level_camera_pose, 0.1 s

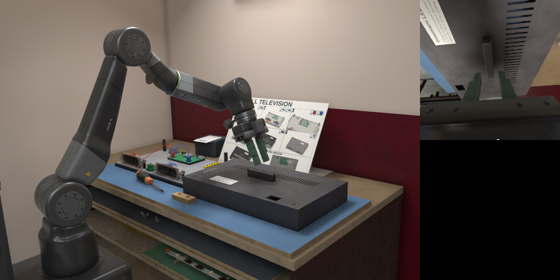R 142 346 1194, 30 91 -30, 70 0 71, 32. Base. Camera 482, -1 23 97, 100 4 0
R536587548530591470570500571032 B500500500

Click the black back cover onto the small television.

R535588549530591470570500571032
